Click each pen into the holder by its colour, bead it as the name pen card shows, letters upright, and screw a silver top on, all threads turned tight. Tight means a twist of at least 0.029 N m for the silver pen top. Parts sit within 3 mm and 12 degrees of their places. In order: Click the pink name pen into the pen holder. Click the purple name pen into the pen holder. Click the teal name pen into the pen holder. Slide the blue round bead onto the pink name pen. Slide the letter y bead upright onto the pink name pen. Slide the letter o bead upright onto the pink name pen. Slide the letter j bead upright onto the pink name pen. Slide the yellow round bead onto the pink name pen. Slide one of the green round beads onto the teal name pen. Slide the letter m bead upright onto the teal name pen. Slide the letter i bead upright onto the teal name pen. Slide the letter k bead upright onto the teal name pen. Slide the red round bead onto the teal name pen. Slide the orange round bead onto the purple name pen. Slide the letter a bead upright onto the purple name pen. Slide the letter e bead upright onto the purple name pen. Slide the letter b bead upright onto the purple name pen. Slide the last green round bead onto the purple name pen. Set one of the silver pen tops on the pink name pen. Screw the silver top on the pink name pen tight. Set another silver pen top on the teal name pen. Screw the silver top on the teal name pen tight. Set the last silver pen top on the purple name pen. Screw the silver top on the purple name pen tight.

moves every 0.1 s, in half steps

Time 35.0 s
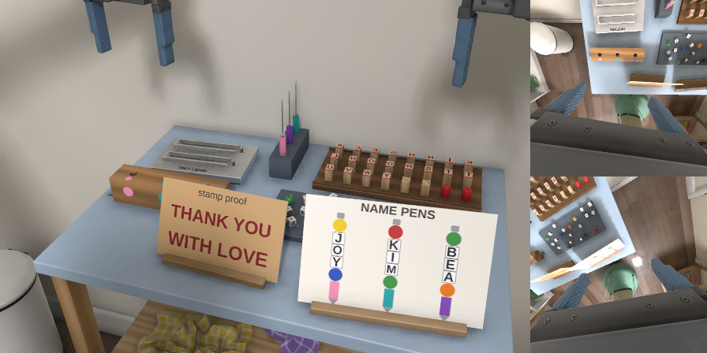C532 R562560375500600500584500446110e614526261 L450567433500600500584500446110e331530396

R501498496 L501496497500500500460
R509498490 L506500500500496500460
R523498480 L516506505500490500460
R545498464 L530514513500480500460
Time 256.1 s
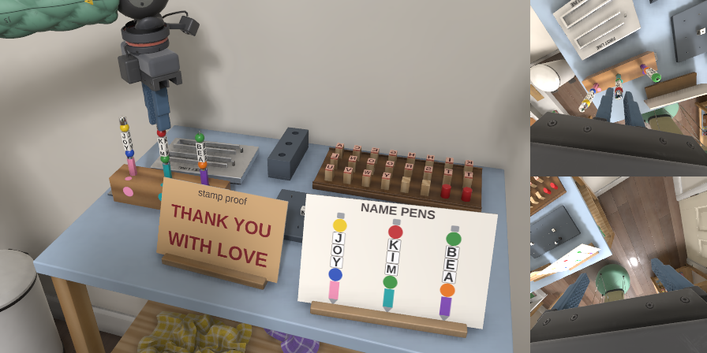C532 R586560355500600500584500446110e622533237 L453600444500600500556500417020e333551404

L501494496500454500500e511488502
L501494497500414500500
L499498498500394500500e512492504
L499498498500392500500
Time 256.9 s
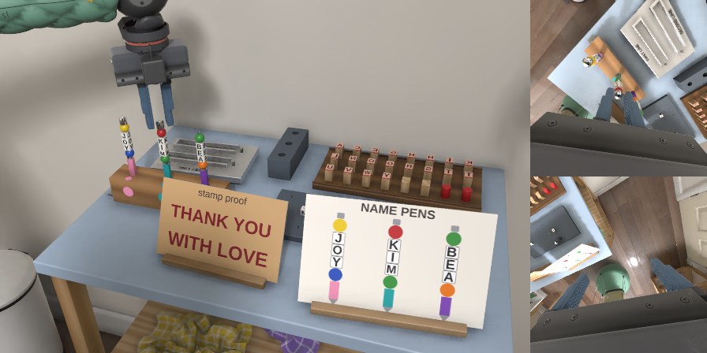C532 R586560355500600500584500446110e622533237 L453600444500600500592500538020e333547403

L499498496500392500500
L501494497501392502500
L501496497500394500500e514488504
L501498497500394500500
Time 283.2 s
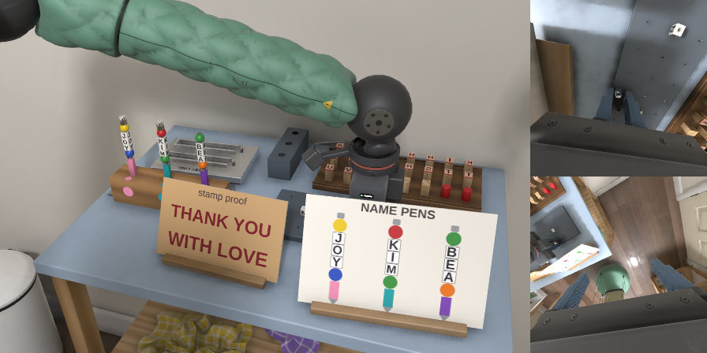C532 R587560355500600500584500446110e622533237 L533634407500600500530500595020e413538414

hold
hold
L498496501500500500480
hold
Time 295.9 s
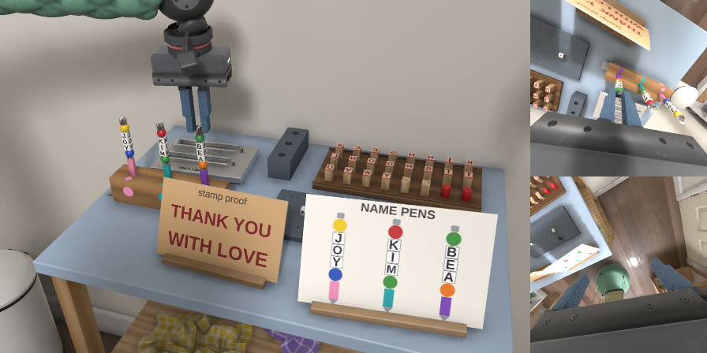C532 R586560355500600500584500446110e622533237 L470600438500600500403500526013e348531404

L499496498500608500500e511522513
L499496498500608500500
L501496497500608500500e510520511
L499496498500610500500
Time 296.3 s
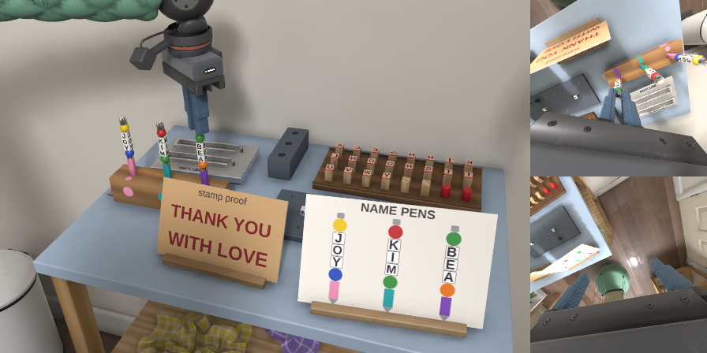C532 R586560355500600500584500446110e622533237 L470600438500600500454500589013e347535406

L499496498500610500500e510520511
L501496497500610500500
L501496497500608500500e512518511
L499496496500610500500
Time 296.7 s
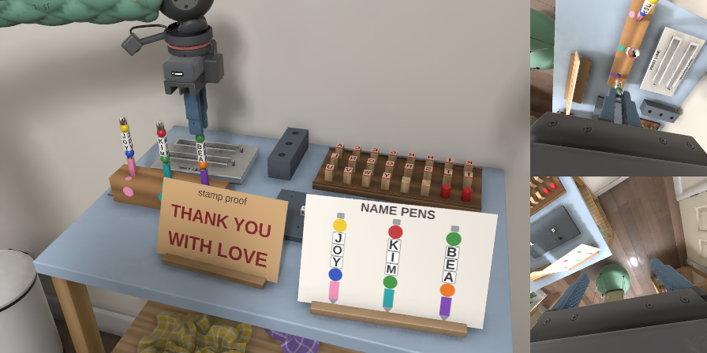C532 R586560355500600500584500446110e622533237 L470600438500600500535500594013e347539407

L499496496500610500500e511516509
L501496497500610500500
L501496497498606501500e512518511
L499496496498608501500
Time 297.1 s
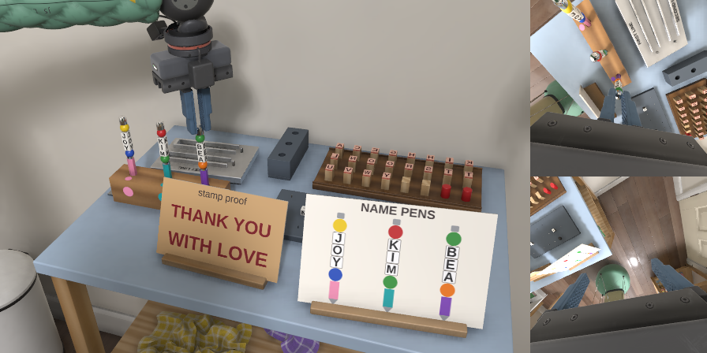C532 R586560355500600500584500446110e622533237 L470600438500600500593500537013e346543408

L499496496500610500500e511516509
L499496498500610500500
L499496498500612500500e513512508
L499496496500610500500
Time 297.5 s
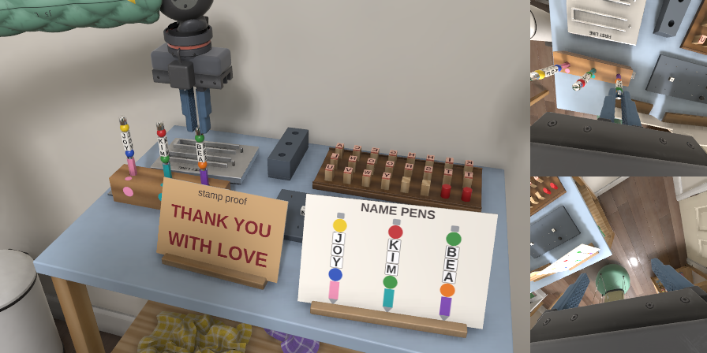C532 R586560355500600500584500446110e622533237 L470600438500600500590500456012e346546409

L501496496500608500500
L499496498500600500508e513512508
L499496498500564500500
L499496496500522500500
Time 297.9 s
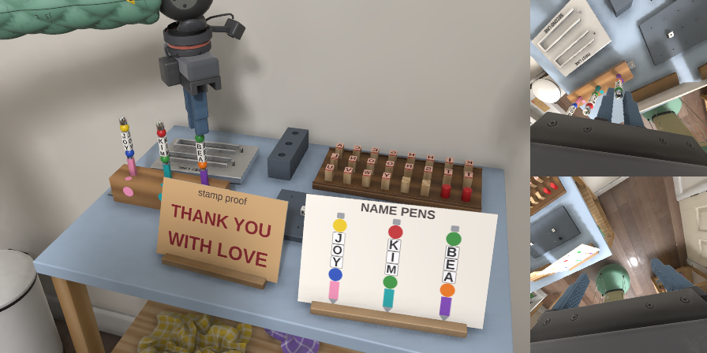C532 R586560355500600500584500446110e622533237 L470600438500600500544500410018e346548409

hold
hold
hold
hold
L499498498500458500500
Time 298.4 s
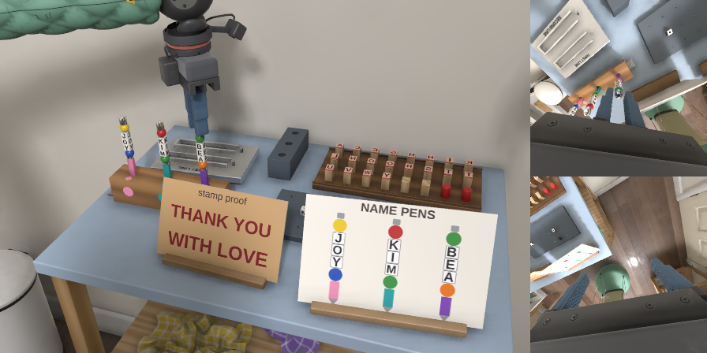C532 R586560355500600500584500446110e622533237 L470600438500600500541500409020e346548409

L499496498500414500500e514494504
L499496498500398500500
L501496497500398500500e513488502
L501496497500400500500
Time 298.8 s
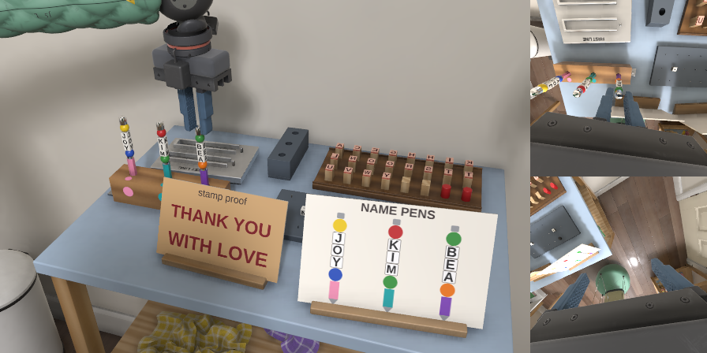C532 R586560355500600500584500446110e622533237 L470600438500600500586500448020e346546409

L499496498500398500500e515486501
L499498498500396500500
L499496498500396500500
L499496496500398500500e513488502
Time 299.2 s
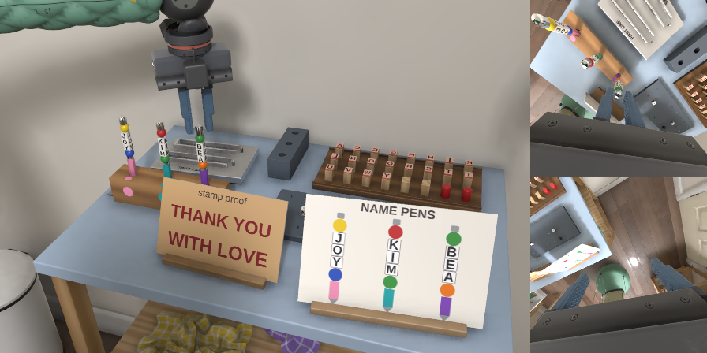C532 R586560355500600500584500446110e622533237 L470600438500600500594500533020e346544408

L499496498500400500500
L499496498500398500500e513484500
L499498498500398500500
L499496496500398500500e513486500
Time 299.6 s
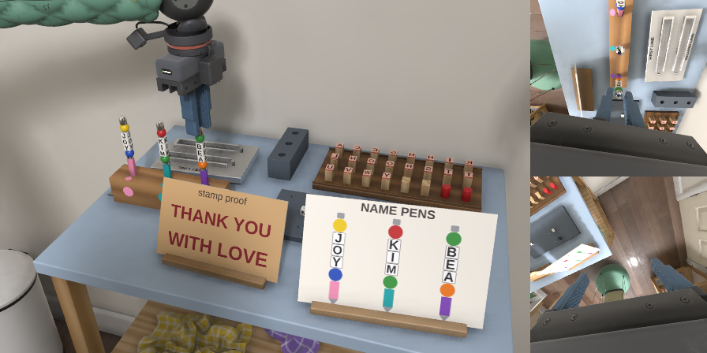C532 R586560355500600500584500446110e622533237 L470600438500600500544500590020e347540407

L499496498500398500500
L499496498500398500500e515486501
L499498498500398500500
L499496498500398500500e516482499
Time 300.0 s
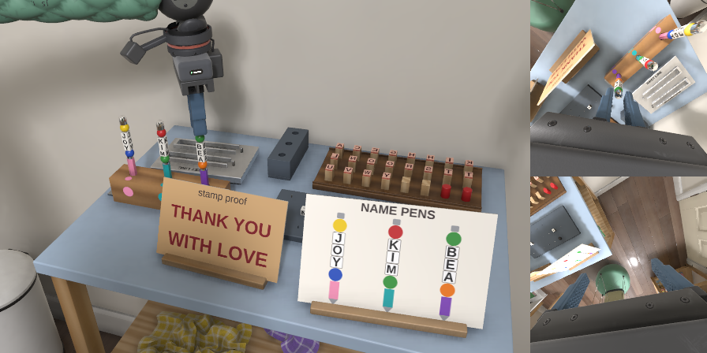C532 R586560355500600500584500446110e622533237 L470600438500600500468500595020e347537406

L499498496500400500500
L499496496501398502500
L499496498501396502500e519480500
L499496498500400500500
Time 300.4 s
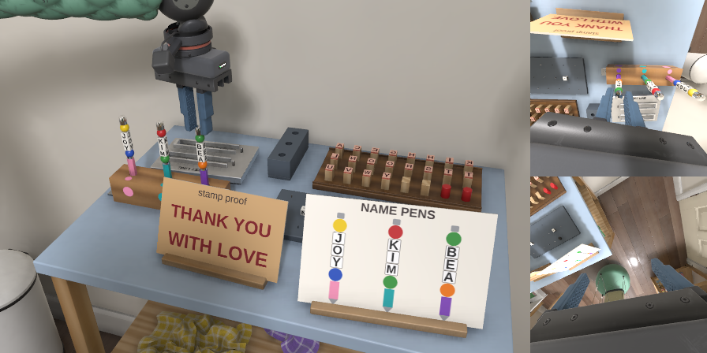C532 R586560355500600500584500446110e622533237 L470600438500600500415500553020e348532405

L499496498500400500500e516482499
L499498498500396500500
L499496498500400500500e518478498
L499496498500400500500
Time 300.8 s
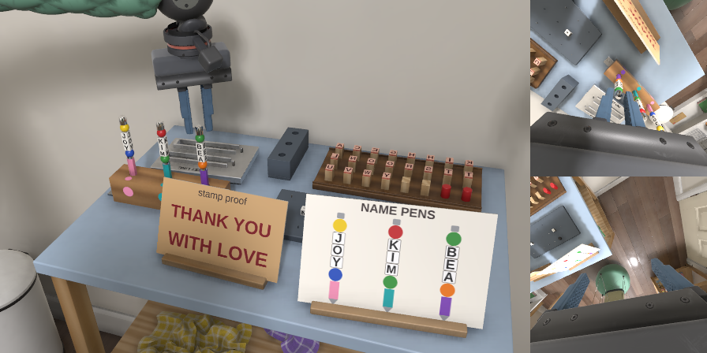C532 R586560355500600500584500446110e622533237 L470600438500600500402500478020e348527403

L499496498500400500500
L499498498500398500500e522478497
L499498498500398500500
L499496498501400502500
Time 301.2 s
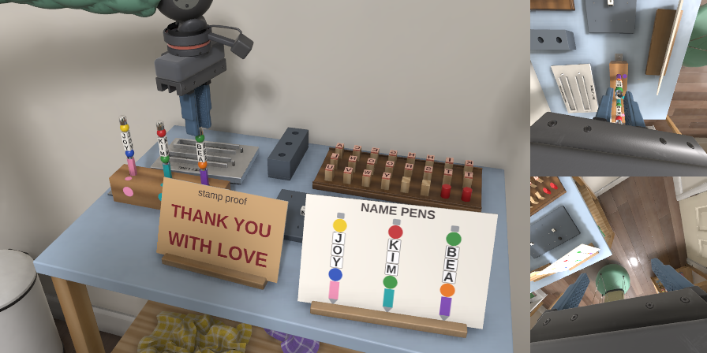C532 R586560355500600500584500446110e622533237 L470600438500600500454500411020e350522401

L499496496500404500500e524474496
L499496498500442500500
L499496498500482500500
L499498498
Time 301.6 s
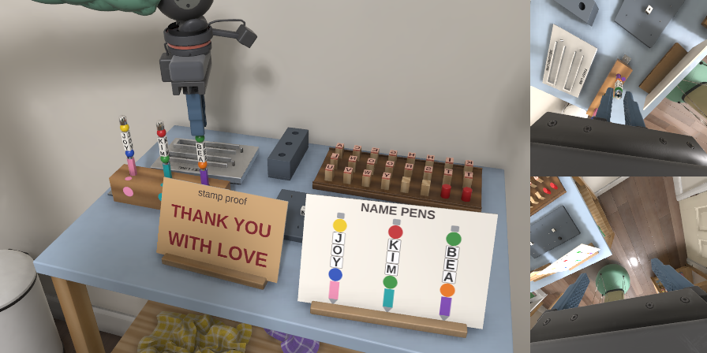C532 R586560355500600500584500446110e622533237 L470600438500600500497500400020e351518400

L499498498500500500490
hold
hold
hold
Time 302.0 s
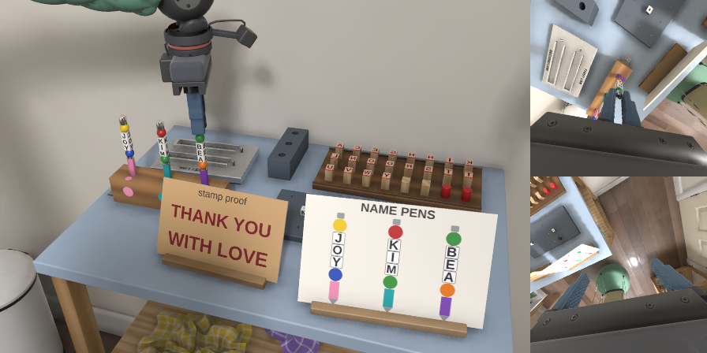C532 R586560355500600500584500446110e622533237 L470600438500600500498500400013e351518400

L499496498500500500497
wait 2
L499496496500546500500
L499496496500592500500
L497496499500608500500e506532517
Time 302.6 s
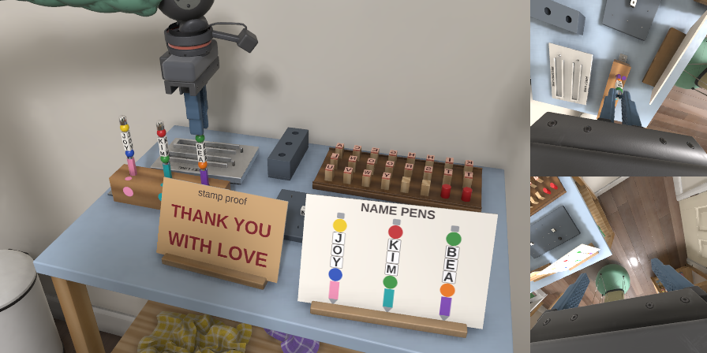C532 R586560355500600500584500446110e622533237 L470600438500600500464500407012e350522401

L497496499500610500500
L499496498500610500500e508528516
L499496498500608500500
L499496498500610500500e507526515
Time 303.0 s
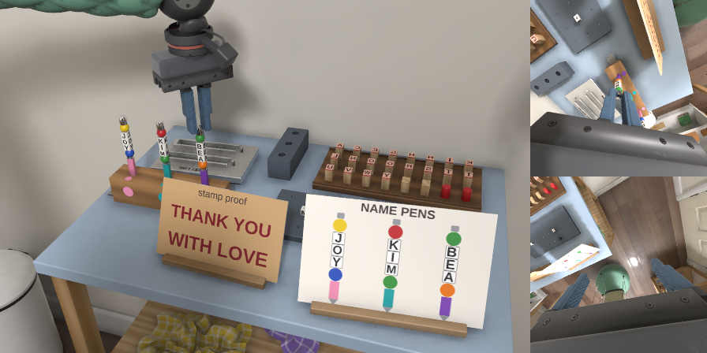C532 R586560355500600500584500446110e622533237 L470600438499600500407499464012e349527403

L499496498501610497500
L499496498501610497500e508522512
L499496498500610500500
L499496498500610500500
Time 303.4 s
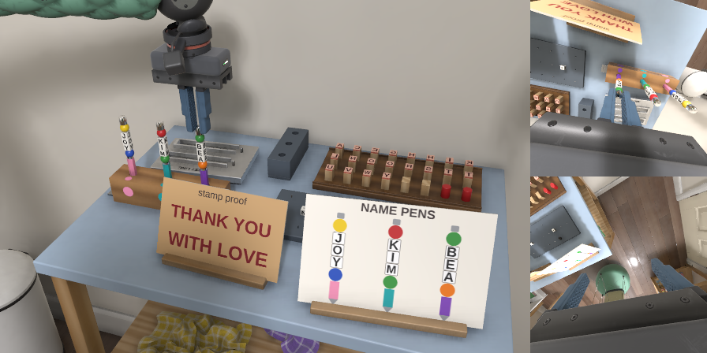C532 R586560355500600500584500446110e622533237 L470600438500600500411500545012e348532405

L499496498500608500500e511522513
L499496498502610499500
L501496497502608499500e510520511
L501496497500610500500
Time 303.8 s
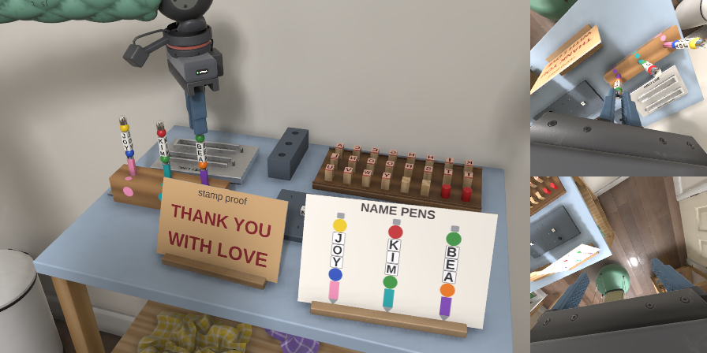C532 R586560355500600500584500446110e622533237 L470600438500600500463500593012e347537406

L501496497500610500500e512518511
L499496498500610500500
L499496496500610500500e510518509
L499496496500610500500
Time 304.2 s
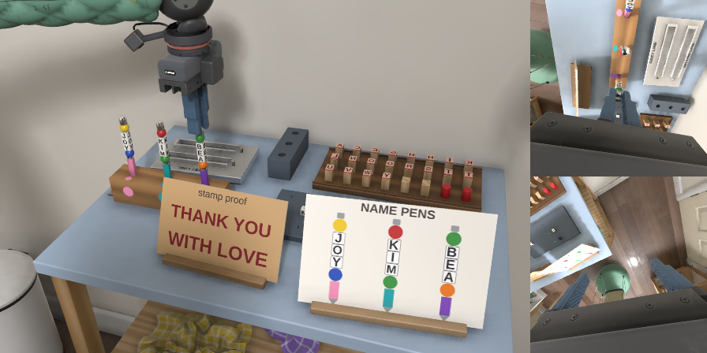C532 R586560355500600500584500446110e622533237 L470600438500600500553500585012e346540407

L501496497500610500500e511514509
L499496498500610500500
L499496496500610500500
L499496498500608500500e511516509
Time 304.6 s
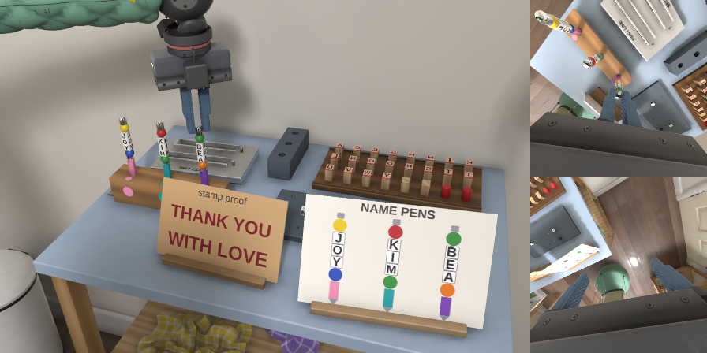C532 R586560355500600500584500446110e622533237 L470600438500600500598500518012e346544408

L501496497500610500500
L501496496500608500500e511514509
L499496496500610500500
L499496498500608500500e513514508
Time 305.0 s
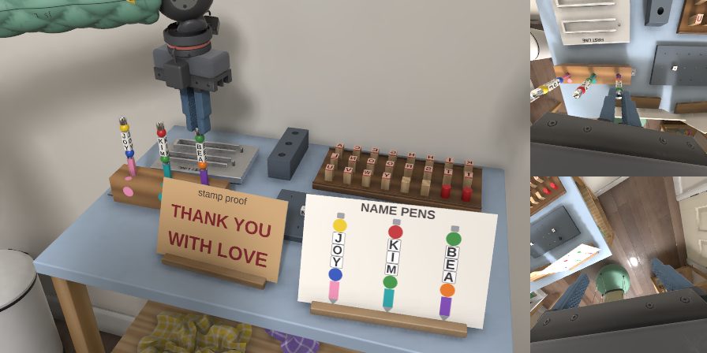C532 R586560355500600500584500446110e622533237 L470600438500600500578500438012e346547409

L499496498500600500507
L499496496500562500500
L499496498500522500500
L499498498
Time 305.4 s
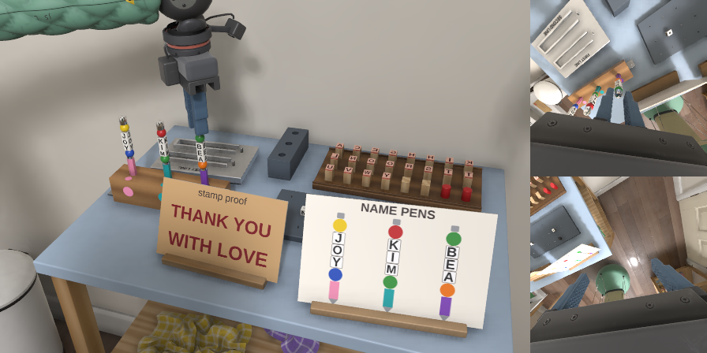C532 R586560355500600500584500446110e622533237 L470600438500600500541500409019e346549410

hold
hold
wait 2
L499498498500494500500
L501498497500458500500e514492504
